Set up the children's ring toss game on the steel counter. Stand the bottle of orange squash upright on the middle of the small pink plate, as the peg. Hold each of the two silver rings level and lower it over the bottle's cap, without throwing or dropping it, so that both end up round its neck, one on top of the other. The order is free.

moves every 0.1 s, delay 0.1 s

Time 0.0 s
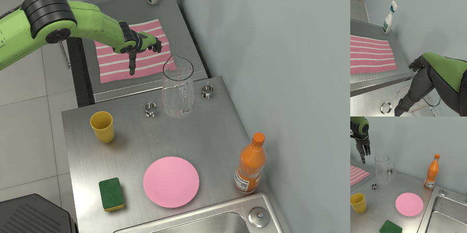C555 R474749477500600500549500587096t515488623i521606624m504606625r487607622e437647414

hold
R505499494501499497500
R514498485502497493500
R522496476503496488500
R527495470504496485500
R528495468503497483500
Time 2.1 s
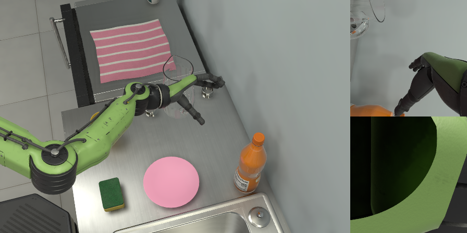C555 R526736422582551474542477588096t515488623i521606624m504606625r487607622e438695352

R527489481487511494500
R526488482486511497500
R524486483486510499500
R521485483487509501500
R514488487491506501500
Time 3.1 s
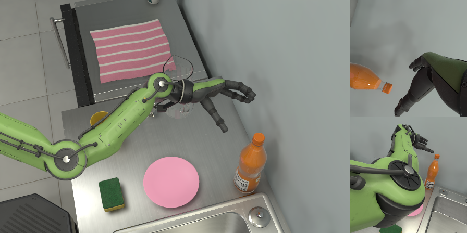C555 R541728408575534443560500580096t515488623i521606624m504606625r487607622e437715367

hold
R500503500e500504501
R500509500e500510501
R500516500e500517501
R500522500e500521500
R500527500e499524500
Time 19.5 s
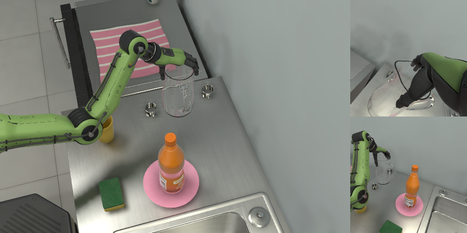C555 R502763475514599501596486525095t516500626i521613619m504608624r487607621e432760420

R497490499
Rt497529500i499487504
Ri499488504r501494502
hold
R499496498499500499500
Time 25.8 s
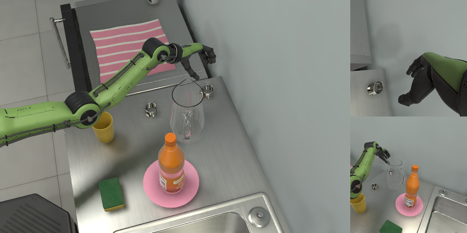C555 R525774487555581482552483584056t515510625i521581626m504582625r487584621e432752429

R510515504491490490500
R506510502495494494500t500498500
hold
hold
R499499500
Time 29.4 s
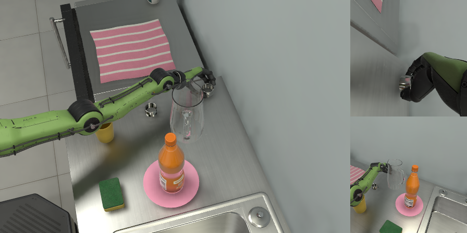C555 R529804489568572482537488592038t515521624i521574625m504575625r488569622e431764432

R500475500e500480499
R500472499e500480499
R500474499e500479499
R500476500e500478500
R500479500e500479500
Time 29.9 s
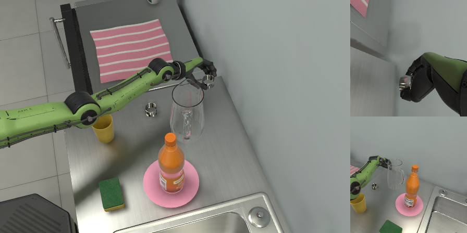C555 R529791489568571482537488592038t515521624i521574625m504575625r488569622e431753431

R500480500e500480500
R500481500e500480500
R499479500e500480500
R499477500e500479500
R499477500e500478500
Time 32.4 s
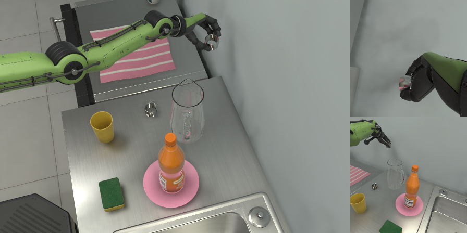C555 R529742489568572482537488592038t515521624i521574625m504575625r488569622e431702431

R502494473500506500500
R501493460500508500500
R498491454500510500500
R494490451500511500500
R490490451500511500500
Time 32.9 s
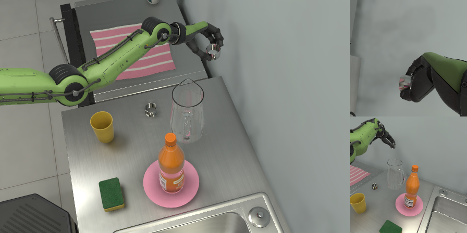C555 R529740474565572475547488587038t515521624i521574625m504575625r488569622e431714419

R488489451500512500500
R487489452500512500500
R486489452500513500500t502530491i499482496m501489497
R484490452500514501500
R483490452499516501500
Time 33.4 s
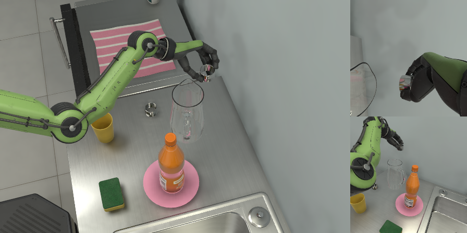C555 R522734448559572462564487575038t515521624i521574625m504575625r488569622e432721395

R482491454499517501500
R482492456500518500500
R482493459500518500500
R482495462500519501500t502529492
R482497464500519501500
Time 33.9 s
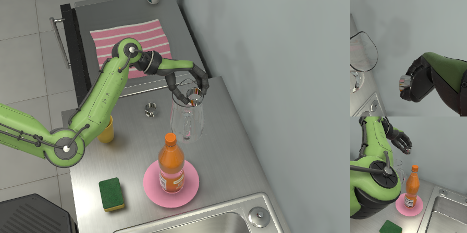C555 R512730424545572447584487553038t515521624i521574625m504575625r488569622e434716376

R483498467499519500500
R483499469499518500500
R483501471500519501500
R484503472500519501500t502528492i499483496m501490497
R486504476499516500500t502527492
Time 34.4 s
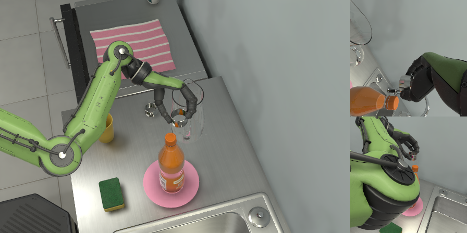C555 R502730406524572435597487522038t515521624i521573625m504575625r488569622e434712368

R488504481499513500500
R493502489500508500500m500490497
hold
hold
hold
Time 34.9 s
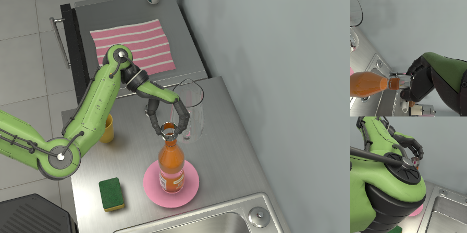C555 R497731398512572431599487504038t515521624i521574625m504575625r488569622e434711365

hold
hold
R500500499
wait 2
R500500500500500500500
hold
R499501500
R500506500500499500500
R501513499500498500500
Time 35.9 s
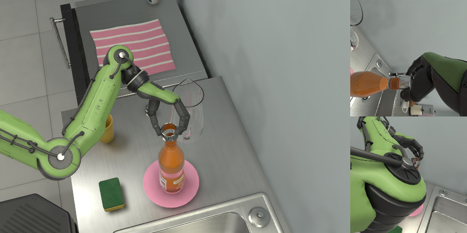C555 R497732398512572431599487504038t515521624i521574625m504575625r488569622e434711365

R500518499500497500500
R499520500500495500500
R499520501500494500500
R499520500500494500500
R499517500500495500500
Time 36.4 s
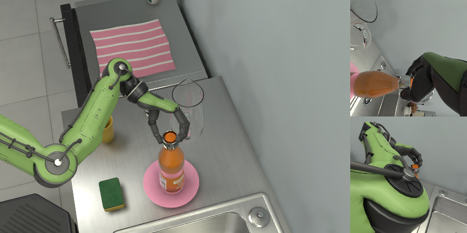C555 R497742398517571432599487511038t515521624i521574625m504575625r488569622e432713362

R499513501500496500500
R500507501
R500503501t501521495i499487498m500492498
R500501500500500500500t500507499i500496500m500497500
R500502500t500499500i500501500m500501500r500501500
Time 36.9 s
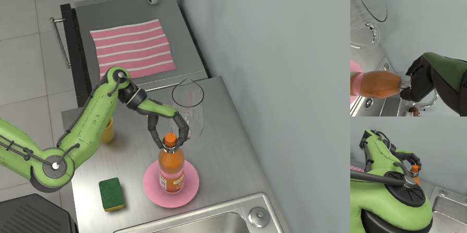C555 R497747398520572433598488516039t515520624i521574626m504575625r488569622e430714360

Rt500498500i500502500m500502500r500503500
Rt500497500i500503500m500503500r500504500
Rt500496500i500504500m500504500r500505500
Rt500491500i500508500m500508500r500512500
Rt500493500i500505500m500504500
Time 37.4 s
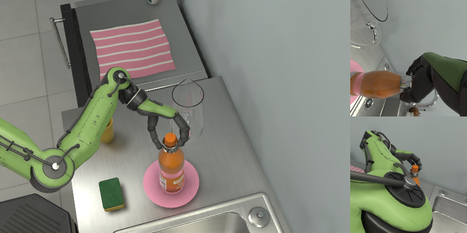C555 R497747398520572433598488516048t515516624i521578626m504580625r487574622e430714360

Rt500496500
hold
R500492502500502500500
R500479504500505500500t500501500
R497476515502502501500
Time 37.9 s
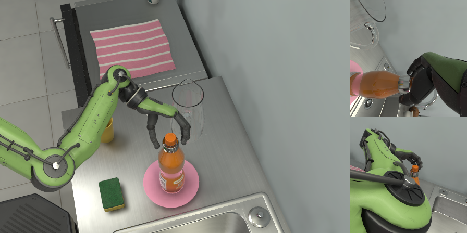C555 R497745398519572433598488514057t515510624i521583626m504583625r487583622e430714360

R491483531504493503500
R486496541504487505500
R482509542504484506500
R480520540504483506500
R479525539504482506500
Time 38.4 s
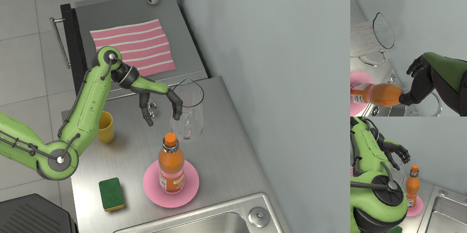C555 R491742416524578442595494531056t515511624i521583626m504583625r487583622e430719369

R478529538504483506500
R478531538504483506500
R479532539504483506500
R480534539505484506500
R484537538505485505500
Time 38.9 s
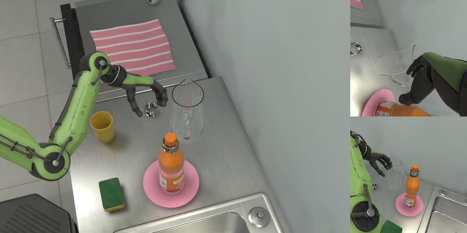C555 R480758437531584456581501559056t515511624i521583626m504583625r487583622e420733376

R489539536504486505500
R494541536504487504500
R498542536504488503500
R500542534503488502500
R501542534503489501500
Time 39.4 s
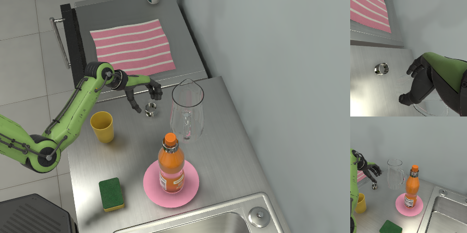C555 R477780456533589470564502577056t515511624i521583626m504583625r487583622e410742387

R501538529503491501500
R500529523502493500500
R500519515502495500500
hold
hold
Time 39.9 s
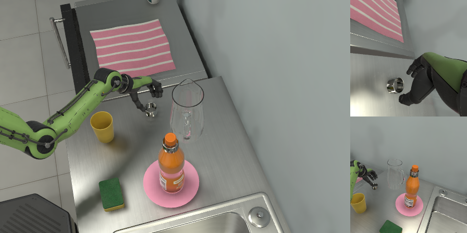C555 R477795469536591478553500585056t515511624i521583626m504583625r487583622e405745399

R500500499500500500500
hold
hold
hold
R500508500500499500500
R500516500500498500500
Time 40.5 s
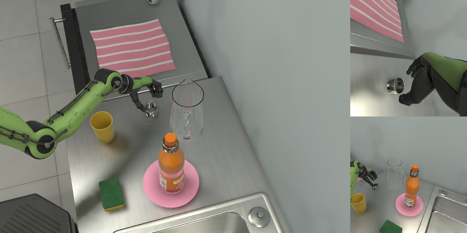C555 R477796469536591478552500585056t515511624i521583626m504583625r487583622e405745399

R499520500500498500500
R499519500500498500500t500504500i500496500m500496500r500496500
R499517500500498500500t500512500i500489500m500488500r500488500
R500513500i500488500m500488500r500488500
R500507500t500501500i500499500m500499500r500493500
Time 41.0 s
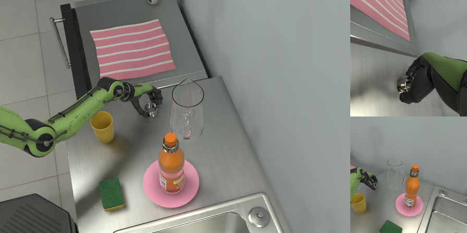C555 R477805469537591479549500587042t515518625i521575626m504575626r487576622e404745401

Rt501509498i500496499m501499499r500497500
Rt503522495i500490497m501496498
Rt504532490i499482495m500490497
Rt503529491m500490497
Rt502530491i499480495m500487497r500498500
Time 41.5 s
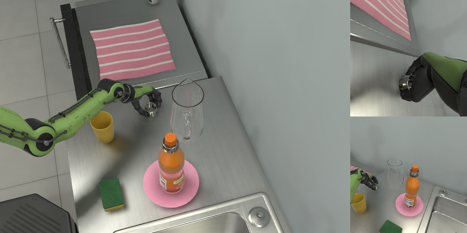C555 R477806469537591479549500587038t515522624i521574625m504575625r488571622e404745402

R500498500
R499487497500502500500t501522495i500484497m501490498r500498500
R498475492500503500500t501520495i500486497
R493475476500505499500
R487482460500507499500t501522494
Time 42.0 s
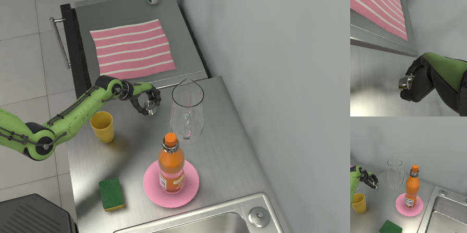C555 R476800466536591478552500585038t515521624i522574625m504575626r488569622e404746398

R484490450500506499500t501525493i499485496
R483494447500504498500t502529492i499482496m500489497
R482498447500502498500t502530490i499481495m501488496
R482498448501499498500
R483496448501494497500
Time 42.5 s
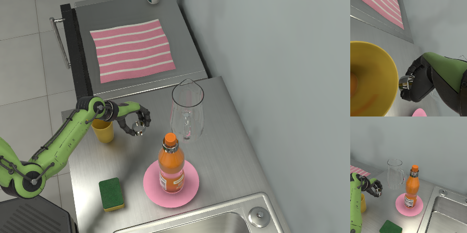C555 R467795439537590476558497581038t515521624i522573625m504575625r487569622e402744369

R485493449501490497500
R489491458501486498500
R495490469500483500500t502529492i499482496
R500489480499481501500
R505488489499481502500t502527492i499483496m500489497
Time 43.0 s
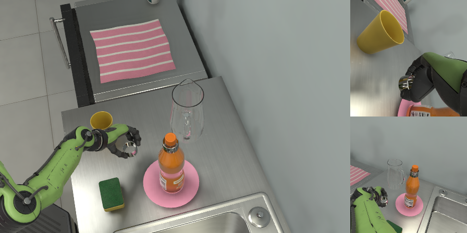C555 R463791418545589488537494593038t515521624i522573625m504575625r487569622e412719339

R509486495498482502500
R512486500498482502500t502525493i498484496m500490497
R514485505498481502500
R517483507498481502500i499485496
R518482510498482501500t501524493
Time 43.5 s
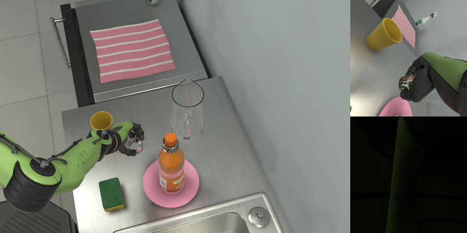C555 R468783418543590501502498600038t515521624i521573625m504574625r487569622e429692341

R519480511499482501500t501522494i500486497m501491497
R520478511499481501500t501525493i499484496m501490497
R520476509499481500500t501527492i499483496m501489497
R520474509499481500500t501528492
R521471507499482500500
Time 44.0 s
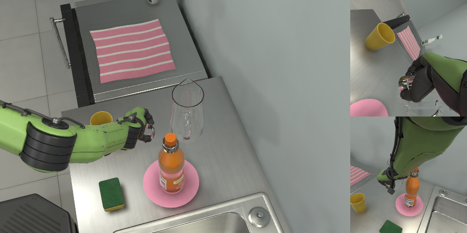C555 R479772424540591514468500595038t515521624i521573625m504575625r487569622e440675354

R521468504500482500500
R520466500500481500500
R520464495500481500500
R519462489500482500500
R518461483500482500500
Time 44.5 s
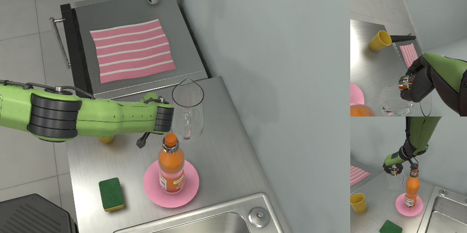C555 R490754424532591526437500578038t515521624i521573625m504575625r487569622e444665365

R516461477500481500500
R514464468500482500500
R511467461500483500500
R506475458500485501500
R502483458499488501500
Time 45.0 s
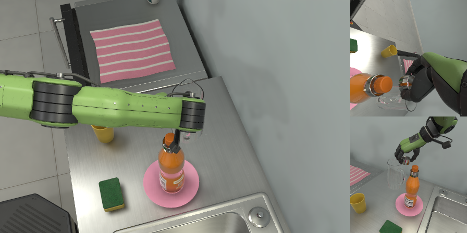C555 R497734408522590536415500553038t515521624i521573625m504575625r487569622e445662370

R500491466499492500500
R498495477499495500500
R498499488
hold
hold
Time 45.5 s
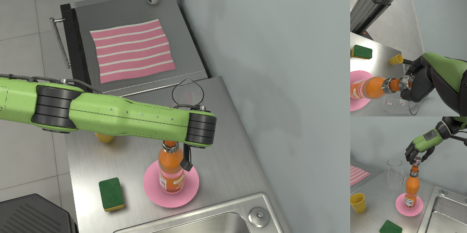C555 R497730395518591538410500543038t515521624i521573625m504575625r487569622e445665369

hold
R499500500
R499501500
R499506500500501500500
R499511500500503499500
R499515500500505500500
R499516500500506500500
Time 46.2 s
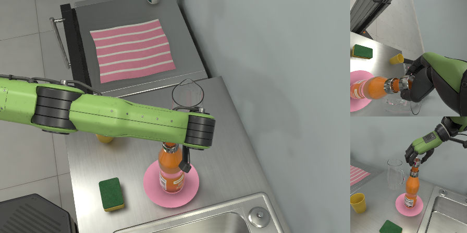C555 R497733395519591537411500545038t515521624i521573625m504575625r487569622e445666369

R499514500500506500500
R499510500500504500500
R499505500500502500500
R500502500500501499500t502521495i499487497m500491497
R499501500t501507499i500496499m500497499
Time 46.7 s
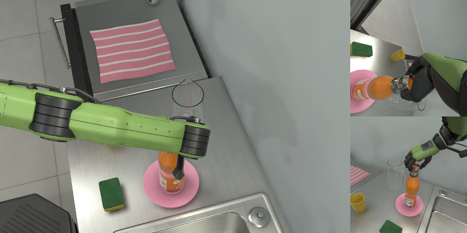C555 R497740395521591536415500552038t515521624i521573625m504575625r487569622e444668366

R499501500t500499500i500501500m500501500r500501500
Rt500498500i500502500m500502500r500503500
Rt500497500i500503500m500503500r500504500
Rt500497500i500504500m500504500r500505500
Rt500492500i500508500m500507500r500512500
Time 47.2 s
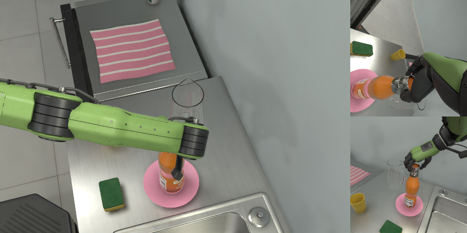C555 R497740395522591535415500552043t515518624i522576625m504577625r487571622e444667366

Ri500505500m500505500
Rt500496500
hold
R500492500500497500500
R501479500500492500500i499500500
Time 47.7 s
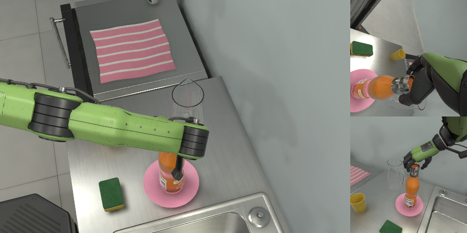C555 R497740395522591535415500552057t515511624i522582625m504583625r487583622e444667366

R504472505502494500500t500492500i499509500m500508500r500509500
R507472513505500499500t500483500i500517500m500516500r500517500
R509480518508507498500t501479499i500516500m500523499r500520499
R511491519509513498500t501477494i500524493m500521496r500523494
R512500519509516499500t500479491i500526487m500522490r500522491
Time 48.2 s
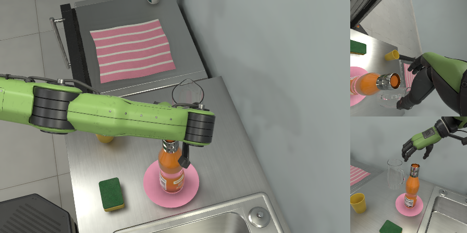C555 R500728400523588542414499550088t515495624i521598626m504599626r487599622e444664367

R512503520509517500500t501481489
R512505520509517500500t498488493m500512493r500510494
R512506520509517500500t499494495m500506496r500506496
R511507520509517500500t499498498r500504497
R511507520509517501500
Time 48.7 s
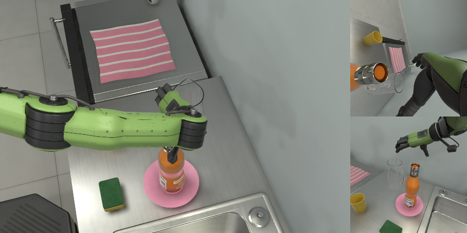C555 R507729411537581546433489573096t515470613i521624613m504623615r487623611e442666360

R511507519509517501500
R511507519509517501500
R510507519509517502500
R509507518509517502500
R509507518509517502500
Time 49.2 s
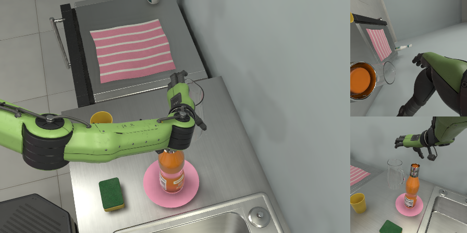C555 R513732421550575544459475588096t515469612i521624613m504624613r487625610e440674354

R508506517509517502500
R508506517508516502500
R507506516508517502500
R506505516508517503500
R504503515508517503500
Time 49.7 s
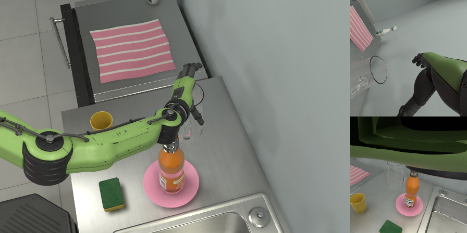C555 R517735430559571538489460591096t515469612i521624613m504624613r487625610e438684352

R503504514508517503500
R503502513508517503500
R502503512508516503500
R502502512508516504500
R501502511507517505500
